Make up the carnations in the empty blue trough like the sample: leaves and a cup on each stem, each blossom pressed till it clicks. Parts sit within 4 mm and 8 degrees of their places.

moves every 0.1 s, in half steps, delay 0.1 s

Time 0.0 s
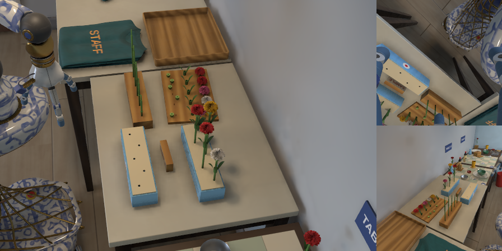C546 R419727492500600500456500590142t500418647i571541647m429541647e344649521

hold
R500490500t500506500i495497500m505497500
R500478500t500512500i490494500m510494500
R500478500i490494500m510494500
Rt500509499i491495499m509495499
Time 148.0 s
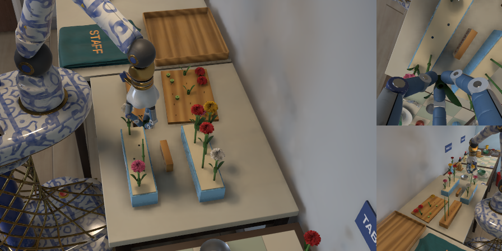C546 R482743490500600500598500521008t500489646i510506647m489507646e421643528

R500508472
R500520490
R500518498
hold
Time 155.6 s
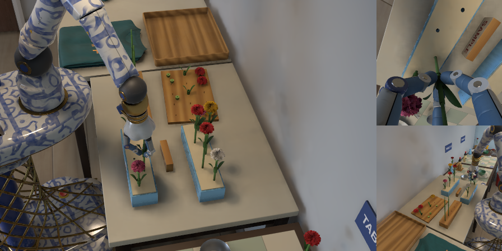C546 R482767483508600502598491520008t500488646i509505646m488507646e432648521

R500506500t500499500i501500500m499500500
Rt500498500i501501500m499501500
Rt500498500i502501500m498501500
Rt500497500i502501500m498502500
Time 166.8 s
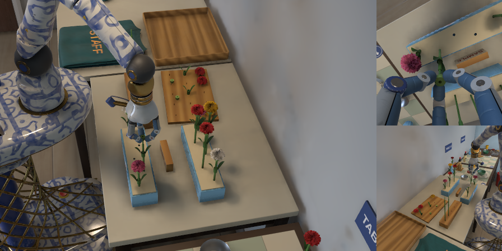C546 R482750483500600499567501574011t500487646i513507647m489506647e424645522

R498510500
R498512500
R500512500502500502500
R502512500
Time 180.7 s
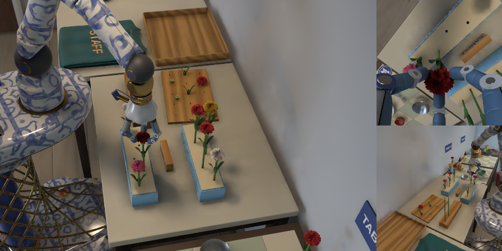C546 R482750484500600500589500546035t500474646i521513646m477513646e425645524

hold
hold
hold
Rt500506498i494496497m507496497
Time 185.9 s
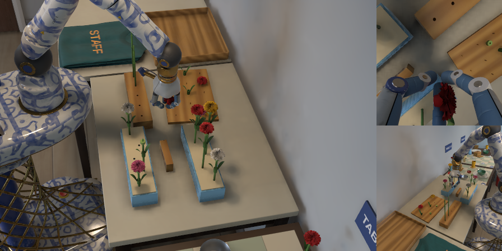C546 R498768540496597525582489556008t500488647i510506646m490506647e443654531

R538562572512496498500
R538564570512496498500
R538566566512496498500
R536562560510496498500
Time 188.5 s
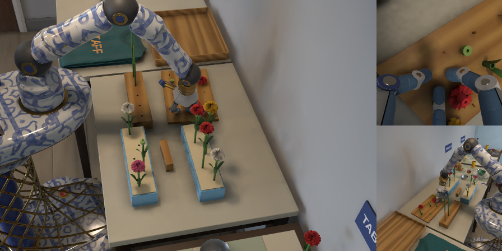C546 R512797566494593537579481559025t500479646i518510646m482510647e465675534

Rt500494501i503501500
Rt500494501i503501500m497502500
Rt500494500i503501500
Rt500493500i503502500m497502500
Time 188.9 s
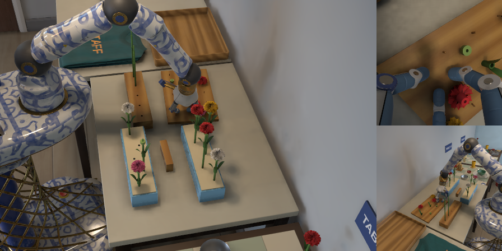C546 R512797566494593537579481559033t500475646i521512646m479512647e465675534

R498500498t500493500i503502500m497502500
Rt500493501i503502500m497502500
R500498500t500493501i503502500m497502500
Rt500492501i504502500m496502500
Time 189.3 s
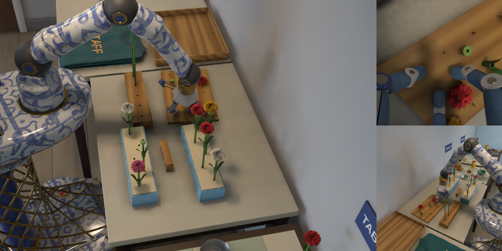C546 R512797566494593537579481559041t500470646i524514646m476514647e465675534

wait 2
Rt500497501i501501500
Rt500498501
hold
Rt500499501
R500498500t500499501
R500482500t500500501
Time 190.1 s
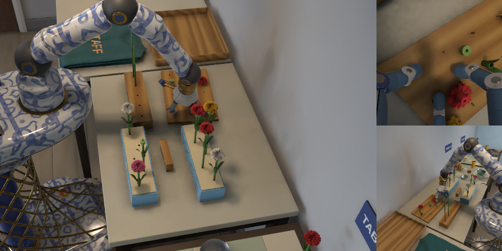C546 R512796566494593537579482559050t500465647i527516647m472516647e465675534

R500464500
R500456500500504500500t500503499
R498462500500510500500
R498474502500520502500
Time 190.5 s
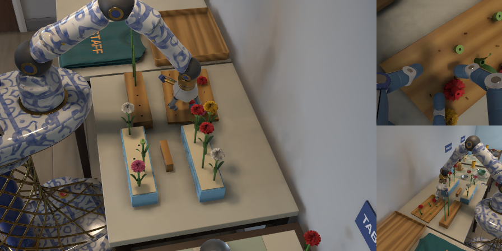C546 R512790566495593537579481558049t500466647i527516647m472516647e462671534

R498484504500528502500t500501500
R496492508502532502500
R496492508502536500500t500502500i498499500m503498500
R496494508504538502500t500508500i493496500m505497500
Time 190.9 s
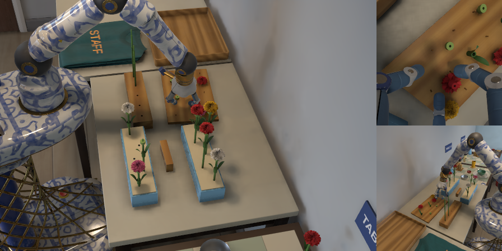C546 R512786567501593537589482542048t500468647i527516647m472516647e458666535

R496494508504536502500t500510500i491495500
R498496508506536502500t500505500i496497500m505497500
R498496508506536502500t500504500i496497500m505497500
R496496508506536502500i499499499m502499499
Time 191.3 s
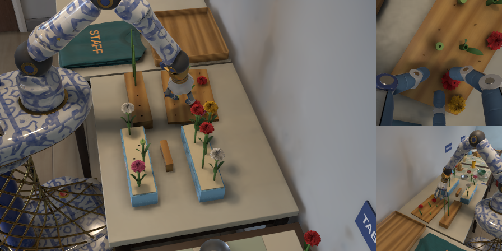C546 R511785569511591539598483512033t500476647i521512647m478513647e454663535

R496498508508536502500i498499499
R496498508508536502500m502499499
R498496506508536502500m502499500
R498496508510536502500
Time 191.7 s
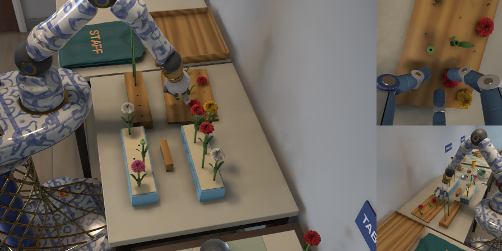C546 R511785570519590539598484488029t500478647i519511646m480512646e453661534

R498498508512534502500i500500501m500500501
R498498508512534502500t500502499
R498498508512534502500
R496502506514534502500t500501500m501500500
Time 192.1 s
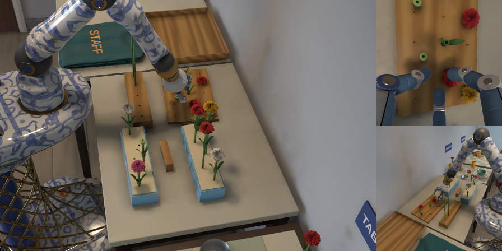C546 R511784572528587540592488462028t500478647i519511646m481511647e452661529

R494504506514532504500t500499501e510554364
R496498506516532504500
R498494508516532502500
R504492508518534500500
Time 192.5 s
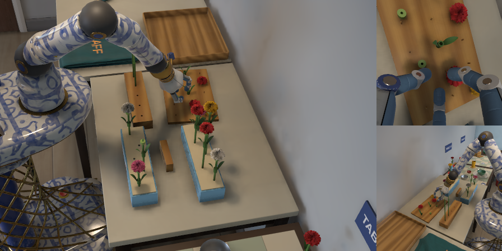C546 R509784573537584540577497437028t500478647i519511647m481511647e454675499

R502496510518532502500
R502498510520532502500
R502498508520530502500
R502498506518528502500
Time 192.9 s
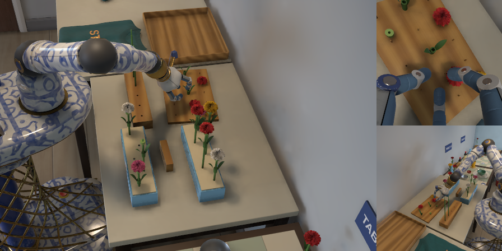C546 R510783575545579541559508420028t500478647i519511647m482511647e454689487

R504498504516526502500
R504500504518524502500e500564468
R504502500518526502500
R504502498520528502500
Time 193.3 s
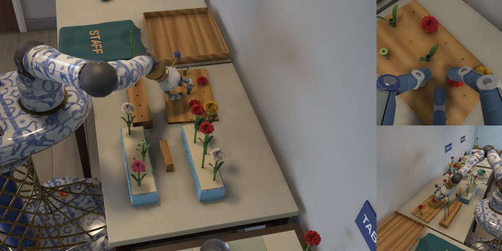C546 R511782576551575542545518412028t500478647i519511647m482511647e454698481

R506502498522528502500
R506500498524528502500
R504502496524528502500
R504502496524526502500
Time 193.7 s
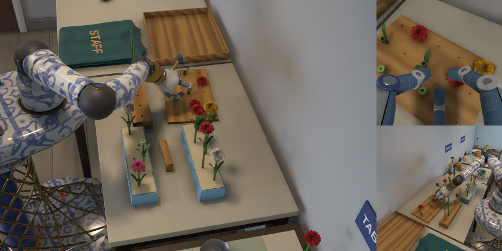C546 R513783575558570542525534409028t500478647i519511647m482511647e453712476

R504502496526526502500
R504502496526526502500e478582482
R504502494526526502500
R504502494526524502500
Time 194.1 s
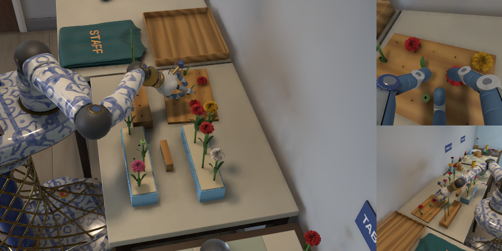C546 R514783574565563542506551414028t500478647i519511647m482511647e449727471

R504502494528524502500
R504502496528524502500e476558494
R504504494528524504500e482540498
R506514494530522506500e482534498
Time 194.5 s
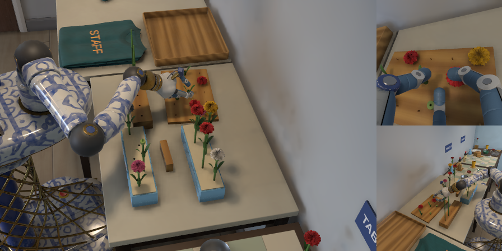C546 R515782573572555542491567427028t500478647i519511647m482511647e444741470

R504502500500500500500
hold
hold
hold
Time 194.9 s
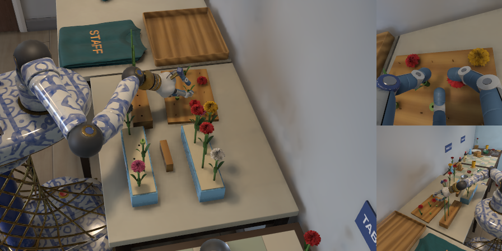C546 R515781573573554542491568428028t500478647i519511647m482511647e443741469

hold
R504496500500500500500
R502490500
R502486500
R500484500
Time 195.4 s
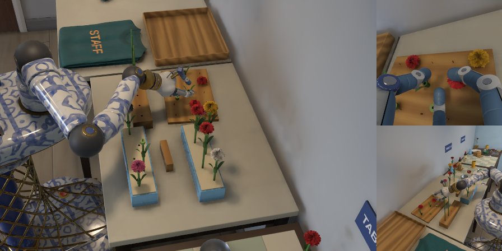C546 R515780573573554542491568428028t500478647i519511647m482511647e444741469

hold
hold
hold
hold
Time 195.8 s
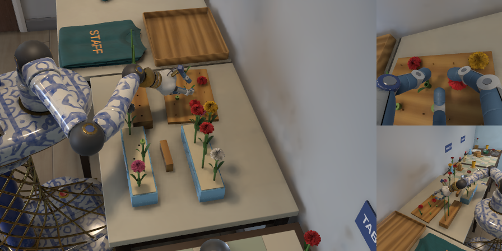C546 R515778573573554542491568427028t500478647i519511647m482511647e444739469

R500500500e506480500
Re522424504
Re534380512
Re534366524
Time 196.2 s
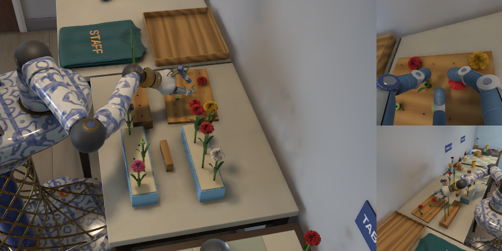C546 R515778573573554542491568428028t500478647i519511647m482511647e446732469

R500500498e532370542
Re528374552
Re524384560
Re522394570
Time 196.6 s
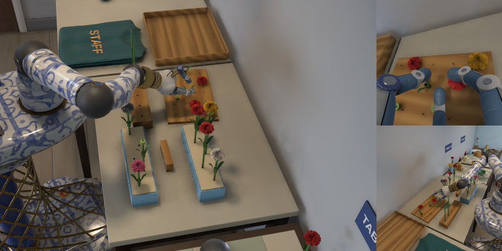C546 R515778573573553542492568428028t500478647i519511647m482511647e453705477

Re518402578
R500500498e514410586
Re510418592
Re508428596
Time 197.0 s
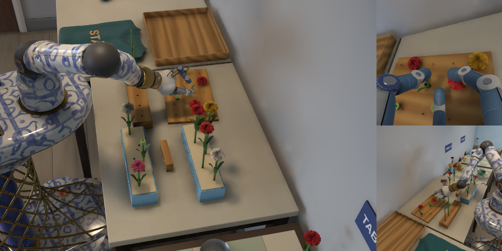C546 R515778573573553543492569428028t500478647i519511647m482511647e457680498

R502498500e506438598
Re502448600
Re500456602
Re496464602
